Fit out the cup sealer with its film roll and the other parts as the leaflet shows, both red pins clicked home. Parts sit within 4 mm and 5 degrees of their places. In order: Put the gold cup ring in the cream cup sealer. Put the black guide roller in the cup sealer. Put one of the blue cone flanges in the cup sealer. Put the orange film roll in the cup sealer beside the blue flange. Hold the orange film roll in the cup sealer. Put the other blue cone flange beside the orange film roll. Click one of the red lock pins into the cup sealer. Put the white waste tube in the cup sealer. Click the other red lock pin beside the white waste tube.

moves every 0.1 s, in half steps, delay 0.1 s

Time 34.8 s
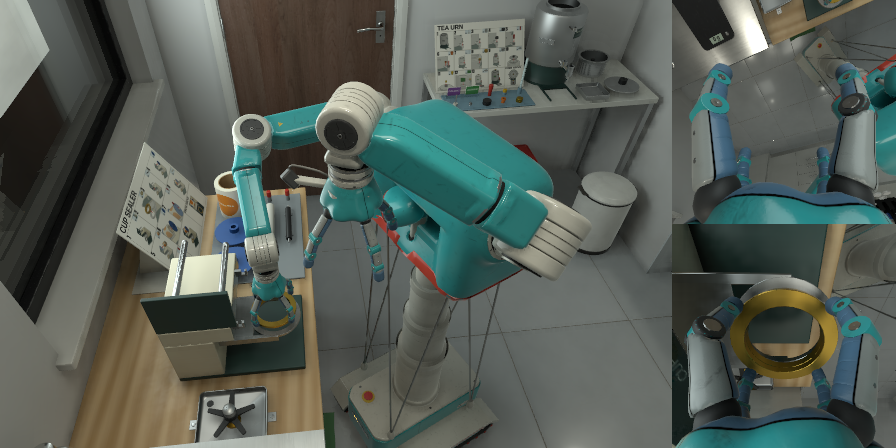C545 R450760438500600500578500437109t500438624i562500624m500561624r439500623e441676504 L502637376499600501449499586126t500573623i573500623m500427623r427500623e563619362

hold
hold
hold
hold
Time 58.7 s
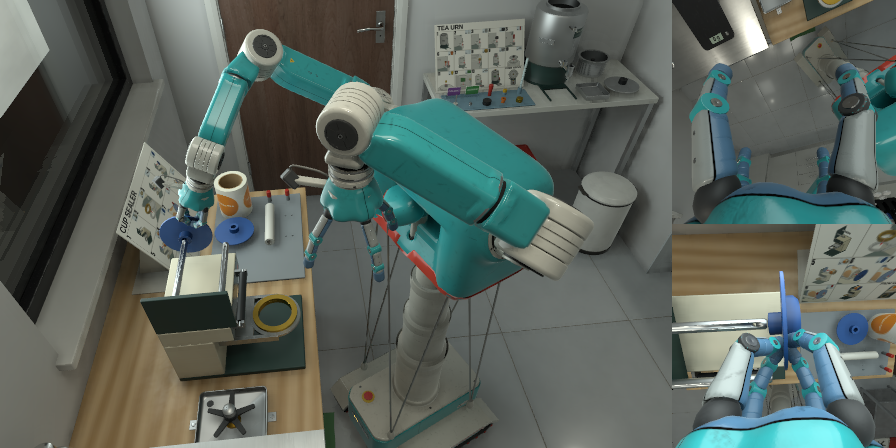C545 R403710466463593501562524575003t500494620i510500621m500510622r493500620e448635529 L502637376499600501449499586126t500573623i573500623m500427623r427500623e563618362

R504498489i477498484r522498483e504498485
R505496491i477498484r522498483e504496489
Ri477498484r522498483
Ri477498484r522498483
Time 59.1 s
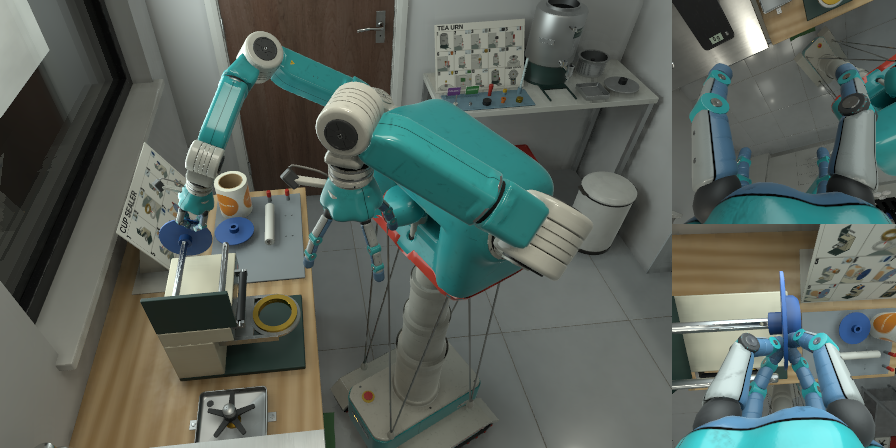C545 R403711464463593501562524575003t500494620i510500621m500510622r493500620e449635526 L502637376499600501449499586126t500573623i573500623m500427623r427500623e563618362

Ri477498484m501473479r522498483
Ri478498485m501473479r522498483
Ri478498485m501473479r522498483
Ri478498485m501473479r522498483
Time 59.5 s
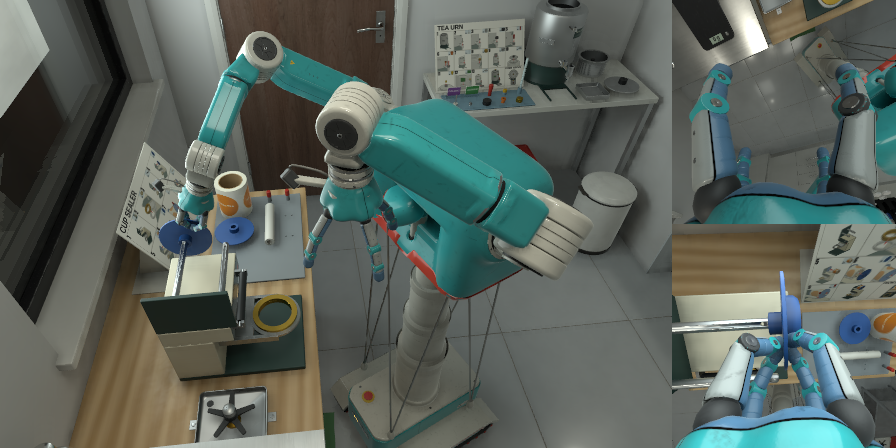C545 R403711464463593501562524575003t500494620i510500621m500510622r493500620e449635526 L502637376499600501449499586126t500573623i573500623m500427623r427500623e563618362

Ri478498484m501473479r522498483
Ri478498484m501473479r522498483
Ri478498485m501473479r522498483
Rt500515488i478498485m501473479r522498483
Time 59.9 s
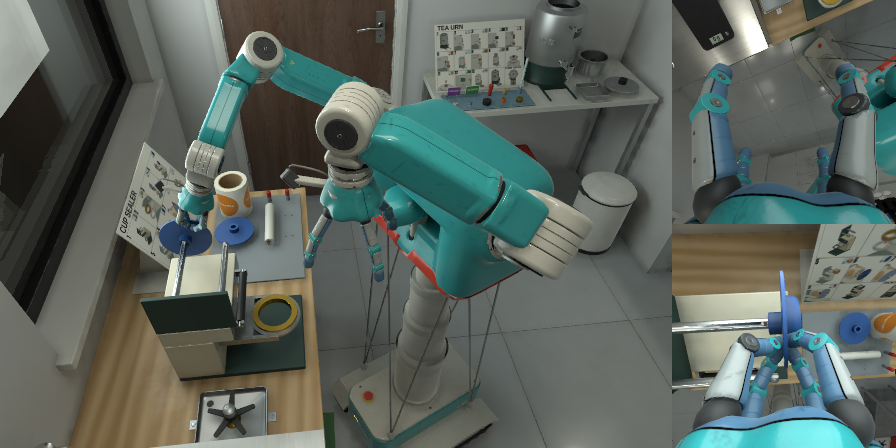C545 R403711464463593501562524575003t500494620i510500621m500510622r493500620e449635526 L502637376499600501449499586126t500573623i573500623m500427623r427500623e563618362

R502494500i478498485m501473479r522498483
Ri478498485m501473479r522498483
Ri478498485m501473479r522498483
Ri478498485m501473479r522498483
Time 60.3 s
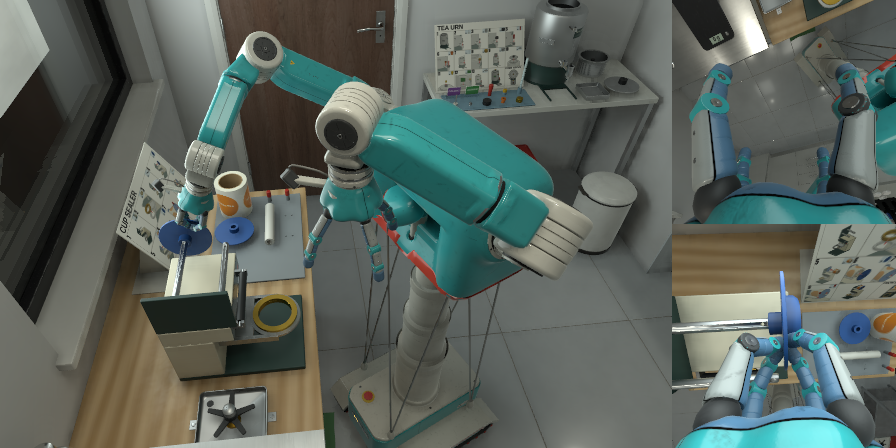C545 R403711464463593501562524575003t500494619i510500621m500510622r493500620e449635526 L502637376499600501449499586126t500573623i573500623m500427623r427500623e563618362

Ri478498485m501473479r522498483
R504496489i478498485m501473479r522498483
R508496460i478498485m501473479r522498483
R512496435i478498485m501473479r522498483
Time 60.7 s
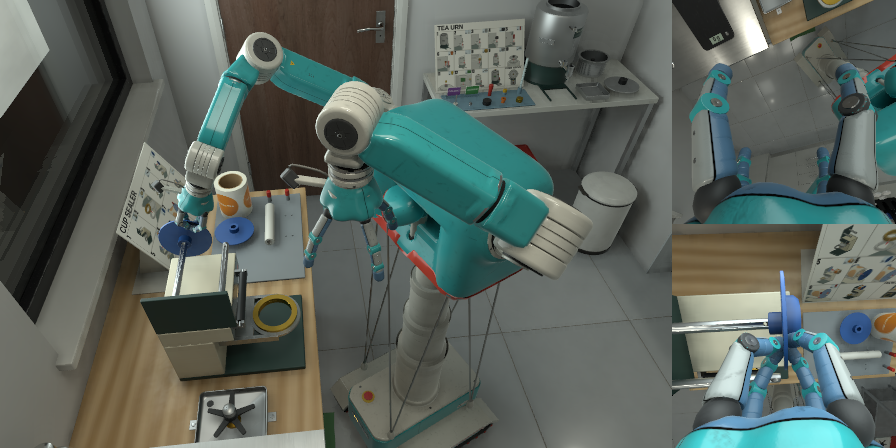C545 R403711462463593501562524575003t500494619i510500621m500510622r493500620e449635525 L502637377499600501449499586126t500573623i573500623m500427623r427500623e563618362

R514496423i478497485m501473479r522498483
R512494423500498500500i478497485m501473479r522498483
R512494425i478497485m501473479r522498483
R512496425i478497485m501473479r522498483
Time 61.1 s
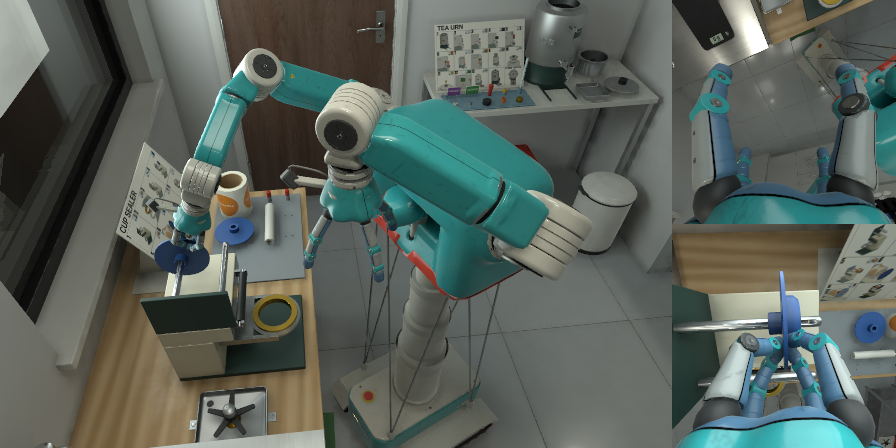C545 R405710445463593501561524575003t500494619i510500621m500510622r493500620e449638512 L502637376499600501449499586126t500573623i573500623m500427623r427500623e563618362

R514496423i478497485m501473479r522497483
R512496423i478497485m501473479r522497483
R512496425i478497485m501473479r522497483
R511496433i478497485m501473479r522497483
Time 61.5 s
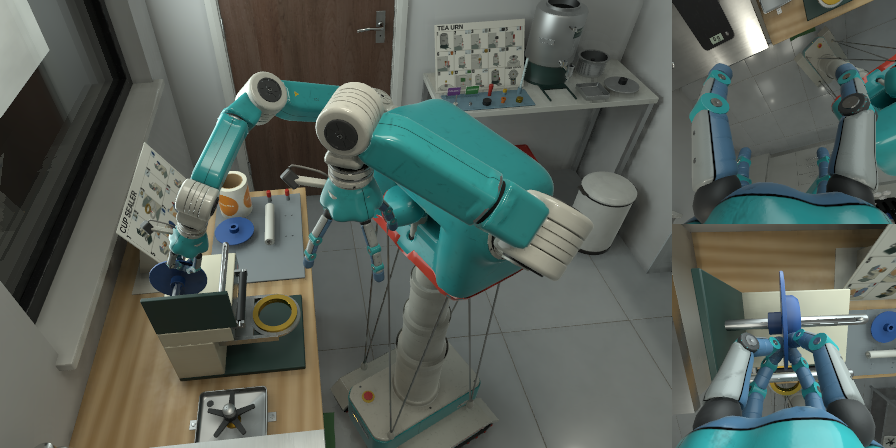C545 R407710428463593501561524575003t500494619i510500621m500510622r493500620e452644496 L502637376499600501449499586126t500573623i573500623m500427623r427500623e563618362

R510498448i478497485m501473479r522497483
R508496460i478497486m501473479r522497483
R506496473i478497486m501473479r522497483
R503496481i478497486m501473479r522497483
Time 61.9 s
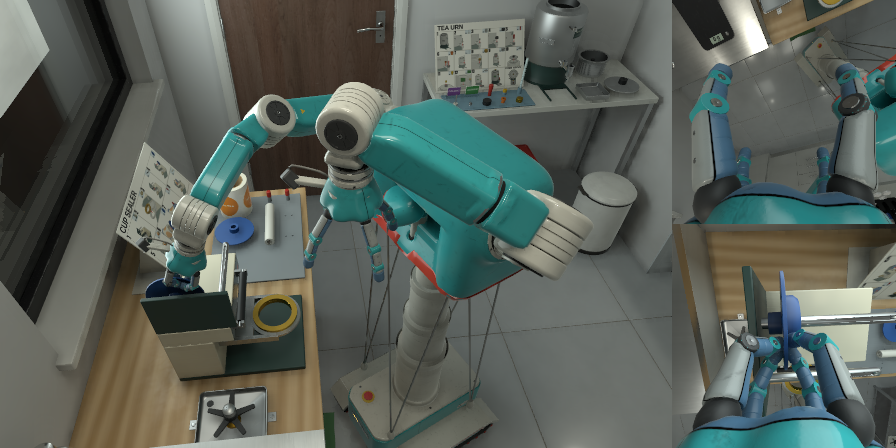C545 R408711417463593501561524575003t500494619i510500621m500510622r493500620e457652484 L502637376499600501449499586126t500573623i573500623m500427623r427500623e563618362

R503496491i478497485m501473479r522497483
Ri478497485m501473479r522497483
Ri478497485m501473479r522497483
R502496500498500500500i478497485m501473479r522497483
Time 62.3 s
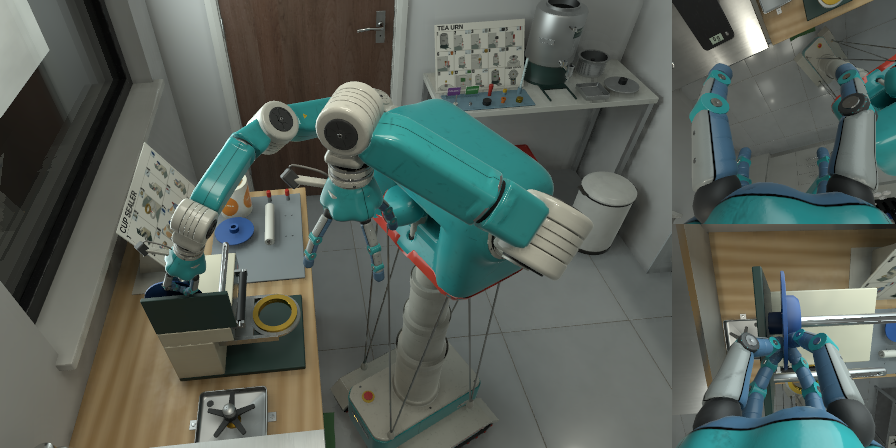C545 R408711416463593501561524575003t500494619i510500621m500510622r493500620e458654481 L502637376499600501449499586126t500573623i573500623m500427623r427500623e563618362

Ri478497485m501473479r522497483
Ri478497485m501473479r522497483
Ri478497485m501473479r522497483
Rt500516488i478497485m501473479r522497483
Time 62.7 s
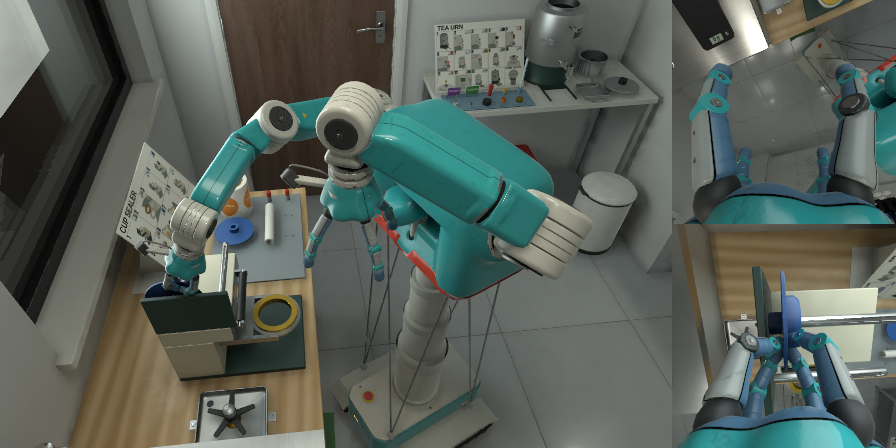C545 R408711416463593500561524575003t500494619i510500621m500510622r493500620e458654481 L502637376499600501449499586126t500573623i573500623m500427623r427500623e563618362

Rt500510494i486498492m501482489r514498491
Rt500502499i497500499m500497499r503500499
Rt500499500i501500500m500501500r499500500
Rt500499500i501500500m500501500r498500500
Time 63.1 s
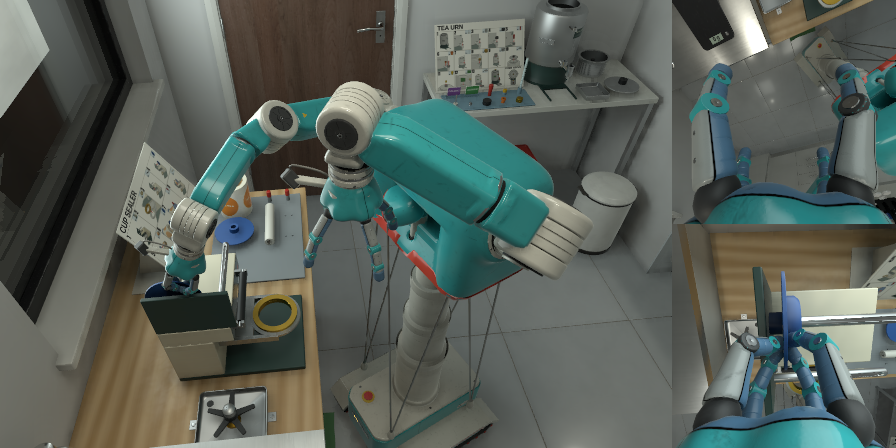C545 R408710416463593500561524575005t500493620i511500622m500511623r493500620e458654481 L502637376499600501449499586126t500573623i573500623m500427623r427500623e563618362

hold
Rt500500499
hold
Rm500499499
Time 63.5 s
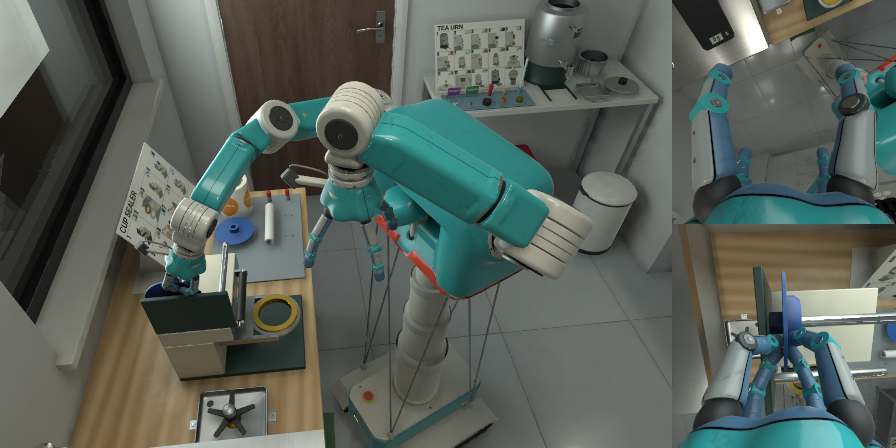C545 R408710416463593500561524575008t500491620i512500622m500513623r491500620e458654481 L502637376499600501449499586126t500573623i573500623m500427623r427500623e563618362

Rt500501499i499500499
hold
Rm500499499
R506488501t500493500i507500500m500507499r492500500
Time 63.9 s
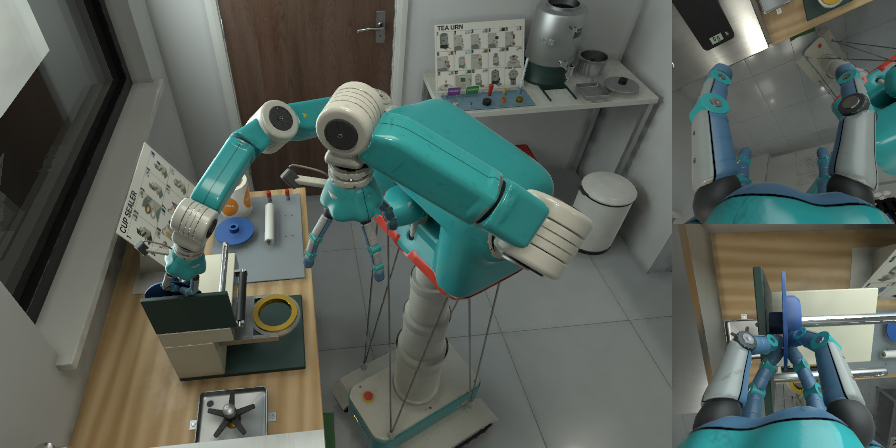C545 R408711416463593500561524575008t500491620i512500622m500513622r491500620e458654481 L502637376499600501449499586126t500573623i573500623m500427623r427500623e563618362

R515464504t500480502i519500501m500519500r479500502
R519448519498506500500t500470502i531500500m500530499r470500502
R513454555496518499500t500469503i530500501m500530501r469500503
R502470589489534498500t500471502i528500501m500528501r470500501e477430581
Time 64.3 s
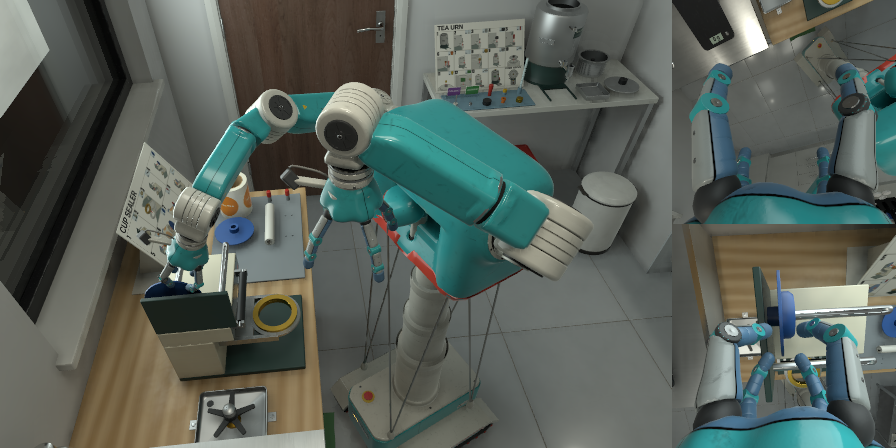C545 R411704418463593500564525573051t500468622i533500623m500532622r470500622e458648484 L502637376499600501449499586126t500573623i573500623m500427623r427500623e563618362

R491488609483550495500t500474501i526500500m500526501r472500500
R488500615481560493500t500472500i527500500m500527500r472500500
R487506618481564493500t500481499i520500499r479500499
R487504620481566493500t500490499m500512499r488500499
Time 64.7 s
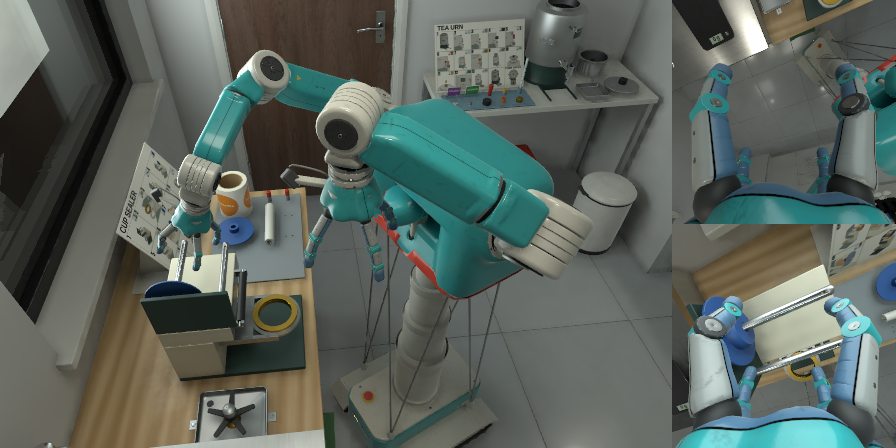C545 R410702442467594502587530540120t500433624i566500624m500566624r435500624e453636504 L502637376499600501449499586126t500573623i573500623m500427623r427500623e563618362

R487504620481566493500
R489506617481564493500t500499500i501500500m500501500
R489510617481564493500
R489512617481566493500e497508606
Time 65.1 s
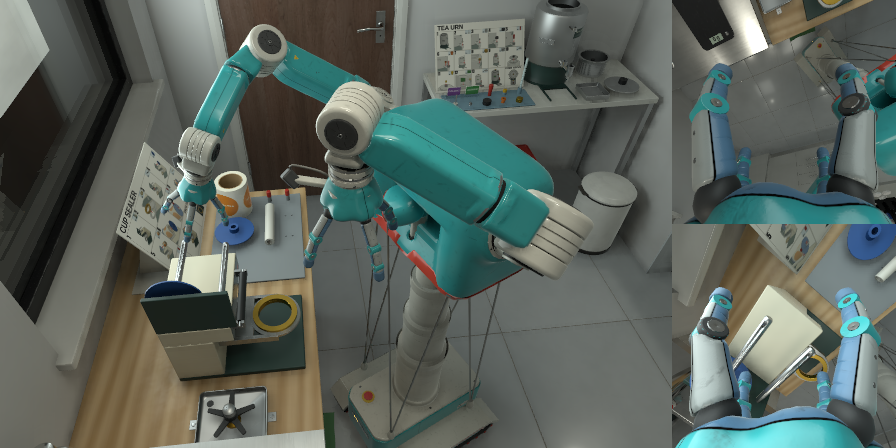C545 R407704467472596502596528490126t500427623i573500623m500573623r427500623e451631526 L502637376499600501449499586126t500573623i573500623m500427623r427500623e563618362

R489516617483566493500e495524608
R487524618485564494500e501530603
R489528617487564494500e506538600
R491532617489566492500e511540593
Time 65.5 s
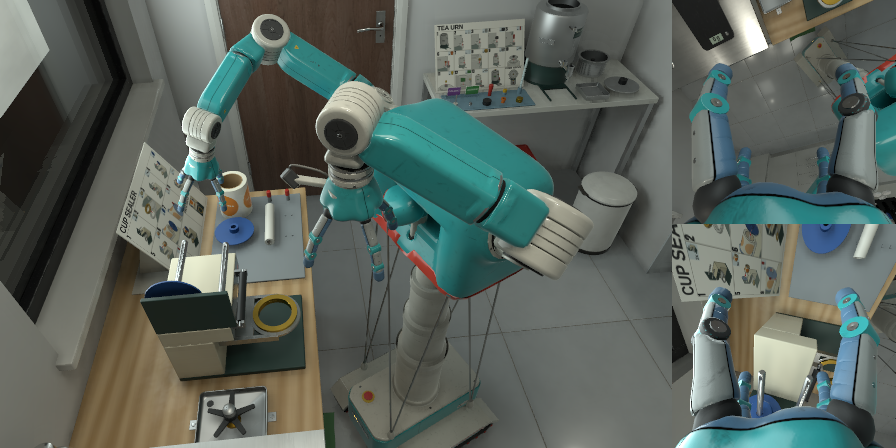C545 R405709493478597501580519443126t500427623i573500623m500573623r427500623e451634549 L502637376499600501449499586126t500573623i573500623m500427623r427500623e563618362

R489536617489566494500e516540587
R488542615491564493500e519542580
R490548615491564493500
R492552613493564493500
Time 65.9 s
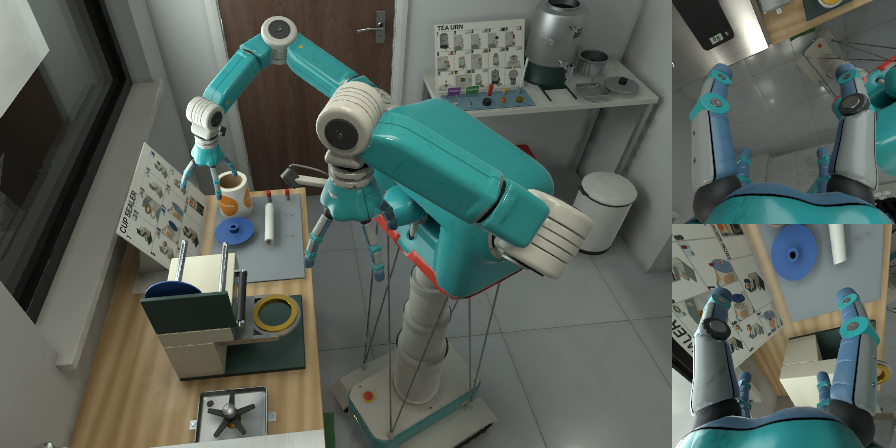C545 R403718518484599502544509410126t500427623i573500623m500573623r427500623e455644569 L502637376499600501449499586126t500573623i573500623m500427623r427500623e563618362

R492556611494564491500e521540551
R491556609494562491500e519534542
R492556611495562493500
R491556609495562493500
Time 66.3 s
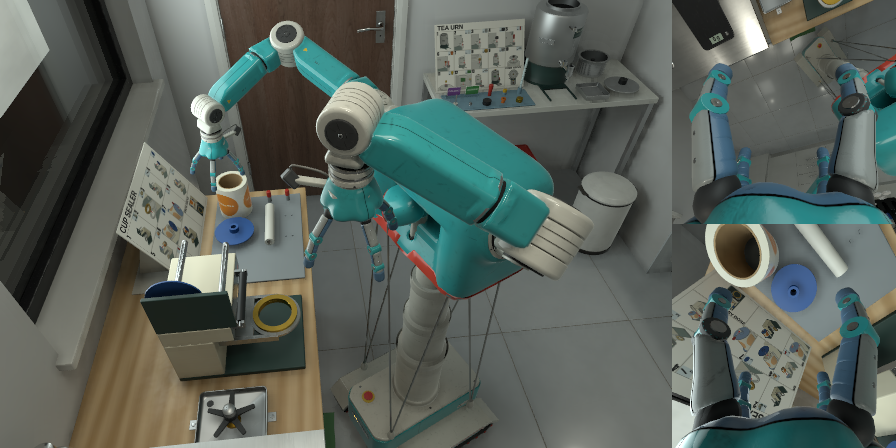C545 R401731542492600502498502400126t500427623i573500623m500573623r427500623e460651580 L502637376499600501449499586126t500573623i573500623m500427623r427500623e563618362

R493558608494560491500
R492560601495554493500
R493568582497540494500
R495568558498524498500
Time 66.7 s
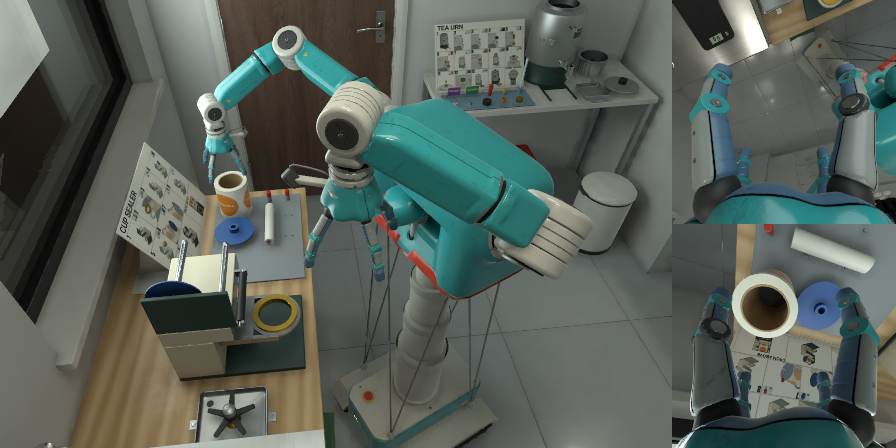C545 R400745565498600500456499410126t500427623i573500623m500573623r427500623e462656584 L502637376499600501449499586126t500573623i573500623m500427623r427500623e563618362

R498558535500510500500
R499538518
R501518506
hold
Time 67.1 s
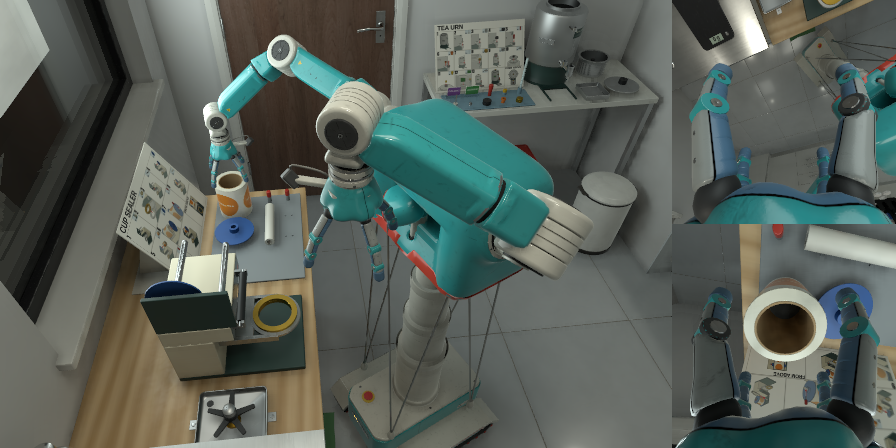C545 R399756571499600500450500413126t500427623i573500623m500573623r427500623e459661582 L502637376499600501449499586126t500573623i573500623m500427623r427500623e563618362

hold
hold
hold
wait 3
R500498500
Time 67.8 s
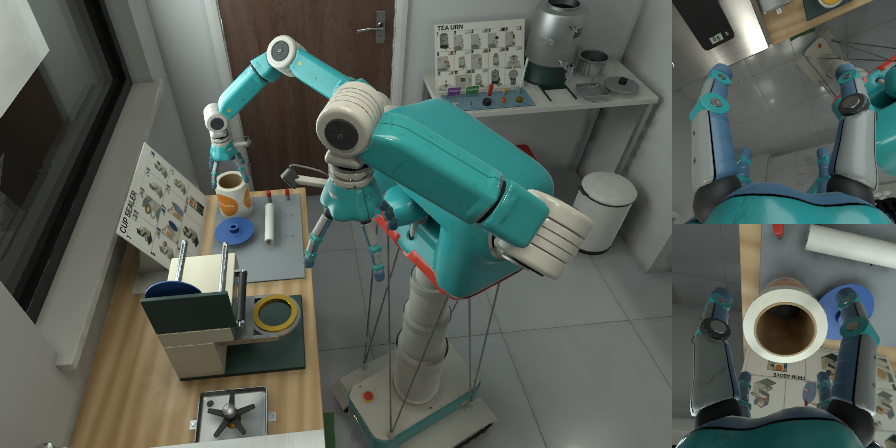C545 R399756571499600500450500413126t500427623i573500623m500573623r427500623e458661582 L502637376499600501449499586126t500573623i573500623m500427623r427500623e563618362

hold
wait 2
Lt500497501i498500501m500502501r502500501
Lt500477508i493500503m500507503r507500503
Lt500449508i475500508m500525508r525500508
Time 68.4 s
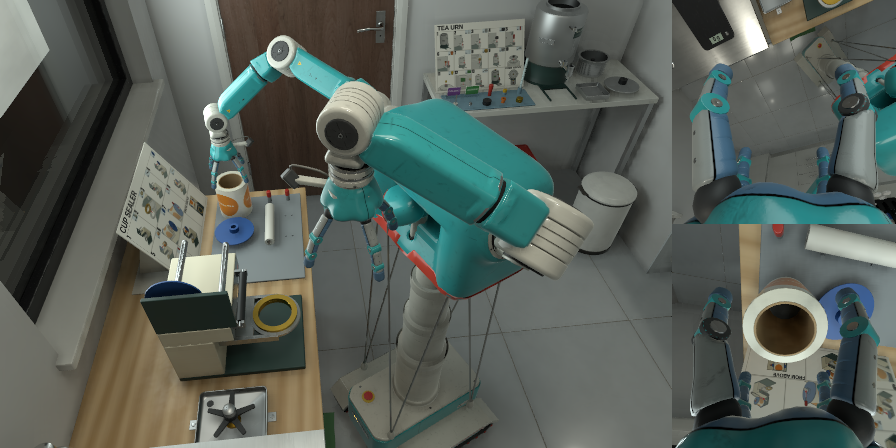C545 R399756571499600500450500413126t500427623i573500623m500573623r427500623e458661582 L502637376499600501449499586126t500571624i572500623m500428623r428500623e563618362

Lt500427497i456500508m500544508r544500508
Lt500424479i454500505m500546505r546500505
Li468500501m500532501r532500501
Lt500475484
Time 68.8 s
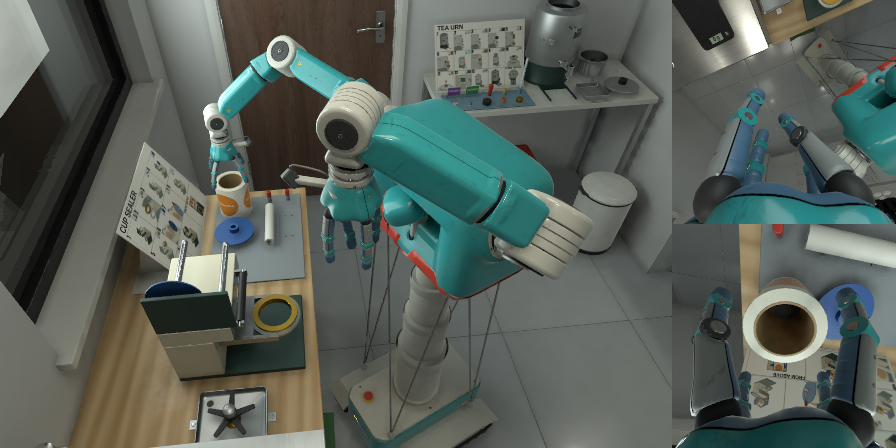C545 R399756571499600500450500413126t500427623i573500623m500573623r427500623e458661582 L502637376499600501449499586009t500490620i532500632m500468632r468500632e563618362

Lt500493495
Lt500500499i494500495m500509495r506500495
Lt500508505i493500483m500511482r507500483
Lt500516508i496500468m500510467r504500468
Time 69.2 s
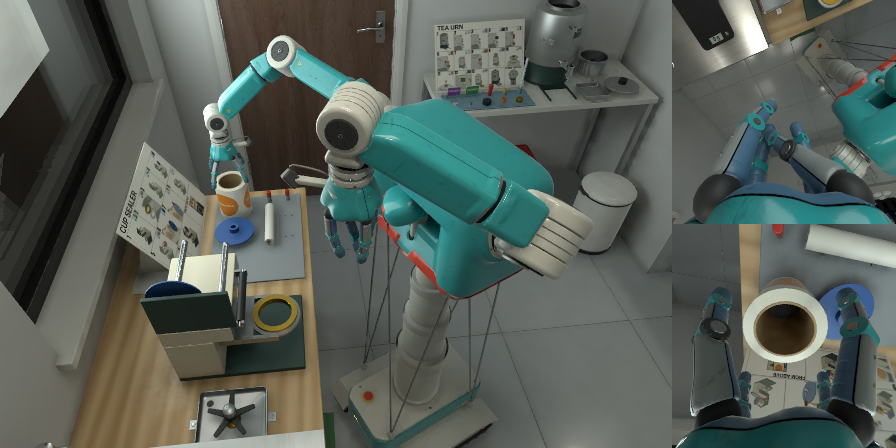C545 R399756571499600500450500413126t500427623i573500623m500573623r427500623e458661582 L502637376499600501449499586000t500481614i518500629m500477630r482500629e563618362

Lt500518509i504500466m500502466r496500466
Li507500478m500506469r493500478
Lt500508503m500499485
Lt500504501i504500498m500496497r496500498
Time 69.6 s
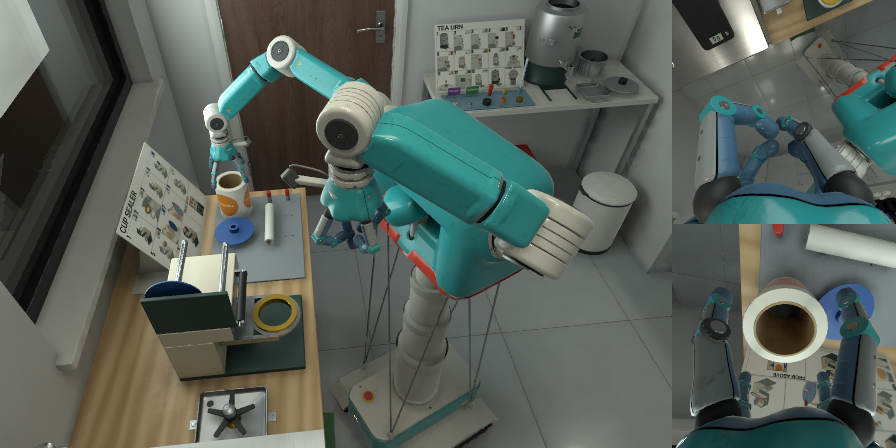C545 R399756571499600500450500413126t500427623i573500623m500573623r427500623e458661582 L502637376499600501449499586001t500498622i517500594m500483594r483500594e563618362

Lt500502501i502500497m500498498r498500497
R500504500 Lt500501501
R502520500498500498500
R502534500
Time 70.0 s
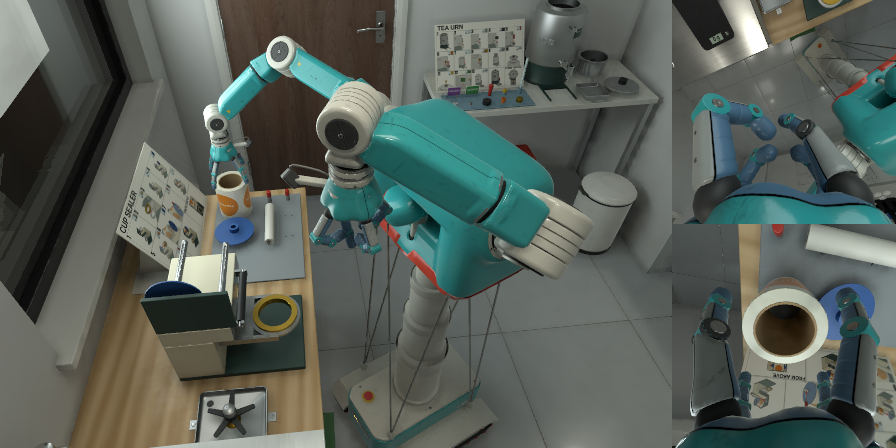C545 R399757571499600500450499413126t500427623i573500623m500573623r427500623e458661582 L502637376499600501449499586006t500500623i519500591m500481592r481500591e563618362

R502536500
R502532500
R502528500
R500522502
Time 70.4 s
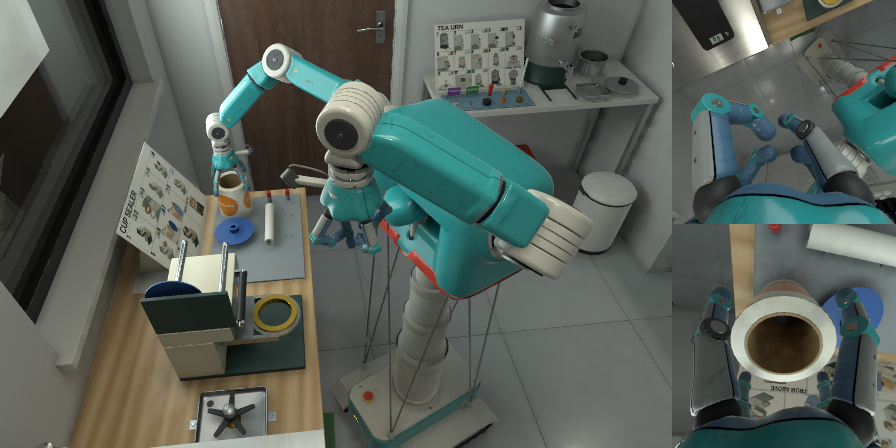C545 R399765571500600499450499413126t500427623i573500623m500573623r427500623e455665580 L502637376499600501449499586006t500500623i519500591m500481591r481500591e563618362

hold
hold
hold
hold
Rt500505500i494500500m500494500r505500500
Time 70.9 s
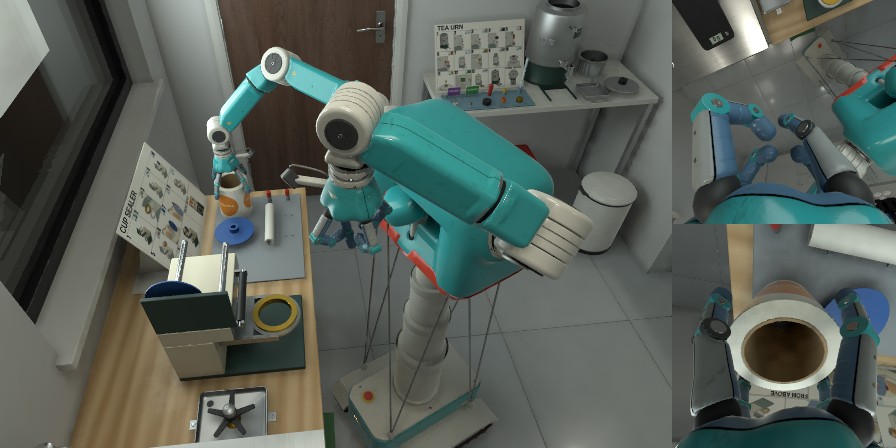C545 R399768571500600499450499413126t500427623i573500623m500573623r427500623e454667579 L502637376499600501449499586006t500500623i519500591m500481591r481500591e563618362

hold
Rt500504500i495500500m500495500r505500500
Rt500503500i495500500m500495500r505500500
Rt500503500i495500500m500495500r505500500
Rt500503500i495500500m500495500r505500500
Rt500503500i496500500m500496500r504500500
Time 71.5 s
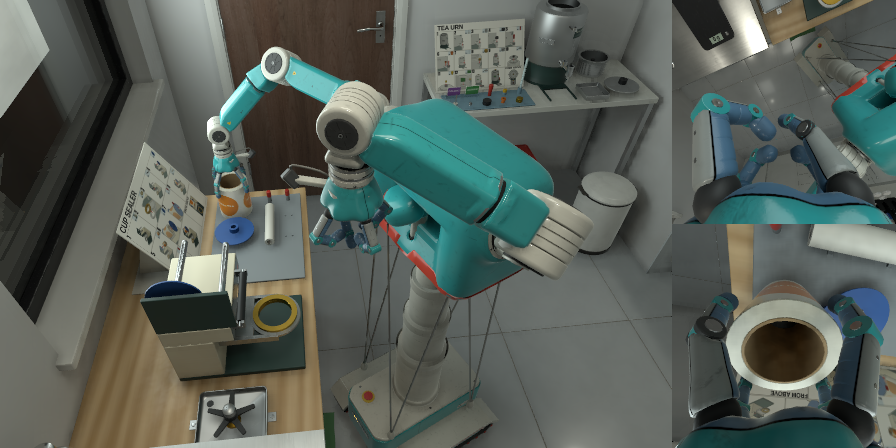C545 R399768571500600499450499413115t500434624i563500623m500563623r437500623e454667579 L502637376499600501449499586006t500500623i519500591m500481591r481500591e563618362

Rt500503500i495500500m500496500r504500500
Rt500503500i501500500m500499500r504500500
Rt500504500i501500500m500501500r499500500
Rt500504500r499500500
Rt500504500
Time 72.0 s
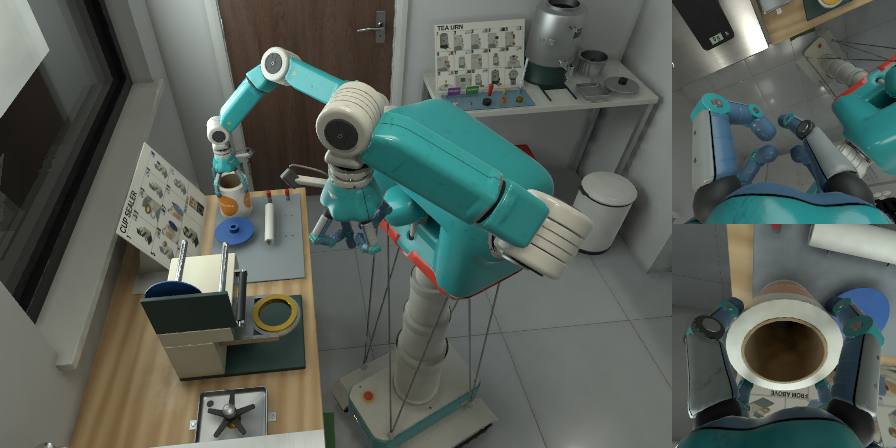C545 R399768571500600499450499413109t500440624i562500623m500562623r439500623e454667579 L502637376499600501449499586006t500500623i519500591m500481591r481500591e563618362

Rt500507500i487500501m500487501r513500501
R500498500t500519501i469500500m500469500r531500500
Rt500530498i454500494m500453494r546500493
Rt500531497i454500493m500453493r545500492
R502482498t500530497 L491506508499502504500
R501444496r544500493 L468524526492504515500e505492507
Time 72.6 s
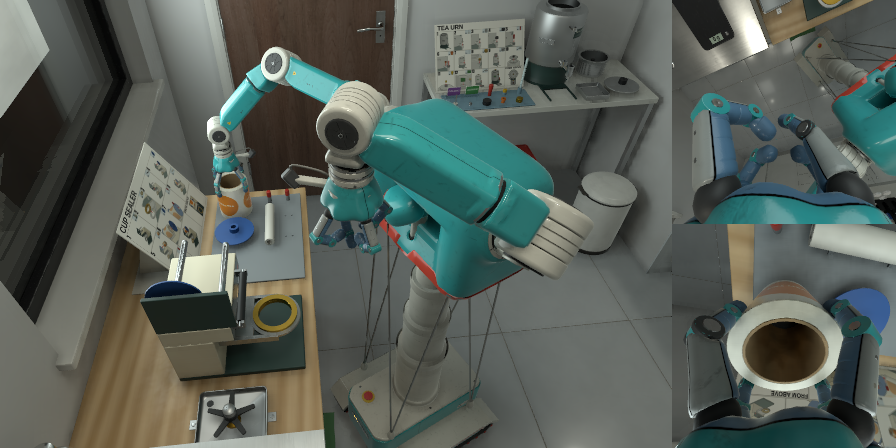C545 R399768571500600499450499413104t500443624i559500623m500560623r442500624e454667579 L502637377499600500449499586006t500500623i519500591m500481591r481500591e563618362

R499402492494502499500 L448544541488508526500e505490507
R497376482481502497500 L440552552485510533500
R497378470468502493500 L434556553485510535500
R493396455452504490500 L430560554485510535500
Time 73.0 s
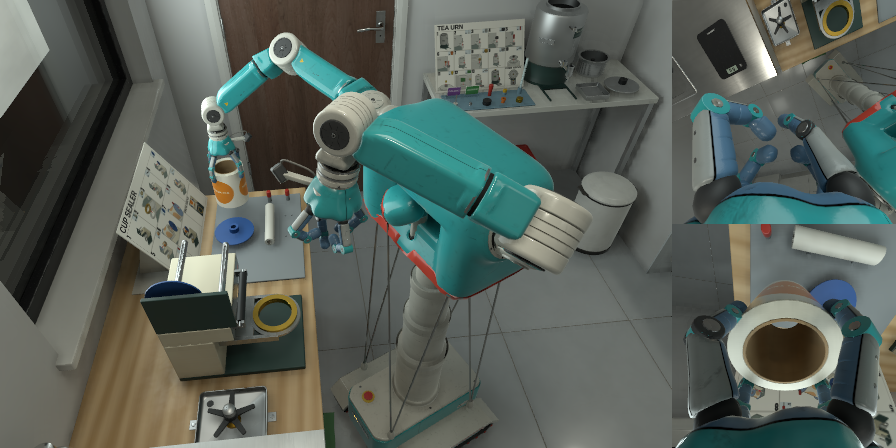C545 R399748568501600490449492414104t500443624i559500623m500560623r442500624e460660583 L489647386480598492455498589006t500500623i519500591m500481591r481500591e563617363

R489420443439506486500 L428560554485510535500
R488442439433506487500 L430558556485510535500
R488456437431506487500 L430558554485510535500
R488464439431506487500 L432558554483510535500
